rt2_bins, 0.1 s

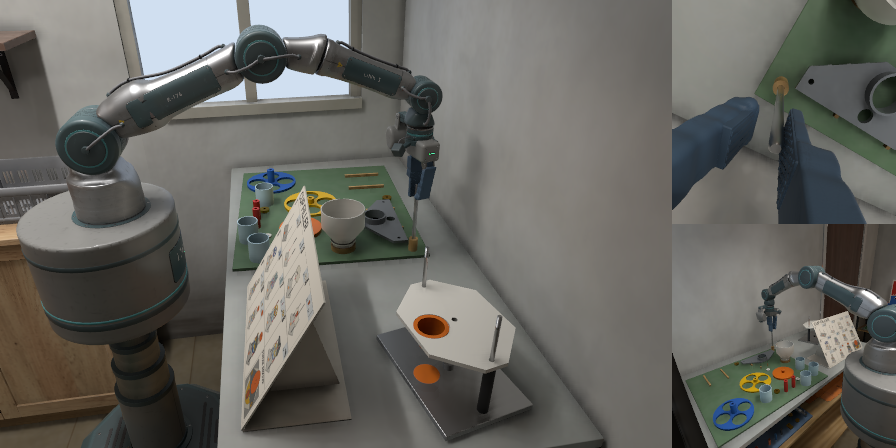R 769 7 180, 0 0 -100, -23 97 0, 22. Base. Camera 412 -1104 733, 12 86 -49, 99 -14 -1

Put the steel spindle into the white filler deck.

0 128 128 128 128 128 128 255 128 128 128
